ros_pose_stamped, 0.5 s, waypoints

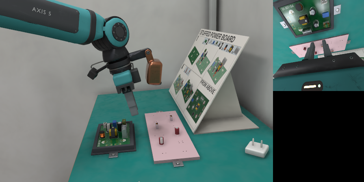R 692 151 81, 19 -9 -98, 39 92 0, 26. Camera 429 -477 344, 38 88 -29, 90 -42 -8
pose: {position: {x: 0.6920, y: 0.1507, z: 0.0806}, orientation: {x: 0.197, y: 0.975, z: -0.023, w: 0.103}}
gripper: {position: 0.0262}

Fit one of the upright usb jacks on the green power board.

pose: {position: {x: 0.8158, y: 0.1580, z: 0.0597}, orientation: {x: 0.187, y: 0.931, z: -0.064, w: 0.305}}
